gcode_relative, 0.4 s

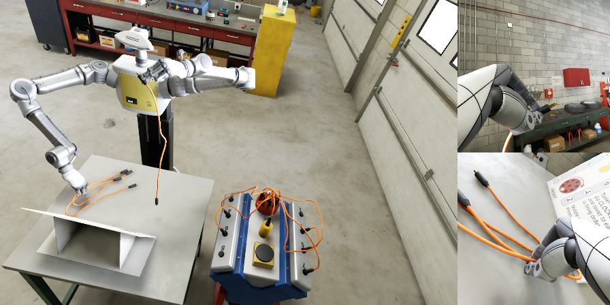R 629 -118 25, 0 0 -100, 45 89 0, 0, tips 17 43 135, 18 53 135, 7 49 67, -11 47 60. L 560 227 705, 44 -74 -51, -72 5 -69, 0, tips 17 -41 133, 18 -61 134, 7 -48 68, -11 -46 61. Base. Camera 1423 586 1200, -75 -1 -66, -14 98 14

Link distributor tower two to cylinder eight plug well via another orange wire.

T1 G91 G1 X0.5 Y-0.1 Z-4.5 A0.3 B0.1 C-0.8 S0.0
T2 G91 G1 X-0.1 Y0.4 Z0.0
